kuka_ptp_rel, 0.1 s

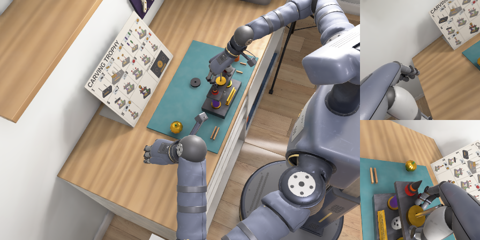R joints 47 65 -61 120 67 -52 5, 460 -201 955, 0 0 -100, 68 73 0, 40, tips 14 19 124, 24 75 125, 6 74 125, -10 43 56, -22 42 51. L joints 80 66 -57 133 69 -94 62, 449 241 1162, 0 0 -100, -100 -1 0, 96, tips 15 12 123, 21 -106 124, 4 -106 125, -13 -107 122, -28 -104 102. Torso joints 762. Base. Camera 152 502 2114, 30 -36 -88, -90 -41 -13

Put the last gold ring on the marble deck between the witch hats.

R: GRIP(53.3)
R: SET_thumb({thumb_x 0.1, thumb_y -1.6, thumb_z 0.0})
R: SET_middle({middle_x 0.0, middle_y 0.9, middle_z 0.0})
R: SET_ring({ring_x 0.0, ring_y -0.3, ring_z 1.9})
R: SET_little({little_x 0.5, little_y -0.3, little_z 1.3})
